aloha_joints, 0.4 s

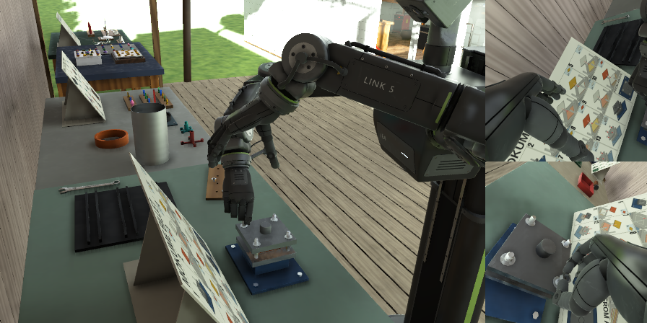R joints 92 8 -98 74 111 -50 -30, 517 128 99, 1 0 -100, 3 100 0, 4, tips 14 26 90, 16 48 91, 6 37 56, -8 35 50, -18 34 46. L joints 132 61 -110 99 101 -68 18, 539 272 312, 0 0 -100, -94 34 0, 81, tips 13 10 103, 18 -89 104, 3 -90 105, -11 -90 102, -24 -88 86. Torso joints 686. Base. Camera 641 927 619, -13 -90 -42, -99 15 0
[2.297, 1.057, -1.928, 1.727, 1.757, -1.180, 0.318, 1.00, 0.013, 0.010, 0.103, 0.018, -0.089, 0.104, 0.003, -0.090, 0.105, -0.011, -0.090, 0.102, -0.024, -0.088, 0.086, 1.597, 0.135, -1.704, 1.291, 1.934, -0.865, -0.525, 0.05, 0.014, 0.026, 0.090, 0.016, 0.048, 0.091, 0.006, 0.037, 0.056, -0.008, 0.035, 0.050, -0.018, 0.034, 0.046, 0.686, 0.000, 0.000, 0.000]

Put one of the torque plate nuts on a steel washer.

[2.296, 1.057, -1.928, 1.726, 1.757, -1.179, 0.318, 1.00, 0.013, 0.010, 0.103, 0.018, -0.089, 0.104, 0.003, -0.090, 0.105, -0.011, -0.090, 0.102, -0.024, -0.088, 0.086, 1.587, 0.133, -1.707, 1.285, 1.929, -0.860, -0.530, 0.00, 0.014, 0.029, 0.089, 0.016, 0.046, 0.090, 0.006, 0.037, 0.056, -0.008, 0.035, 0.050, -0.018, 0.034, 0.046, 0.686, 0.000, 0.000, 0.000]
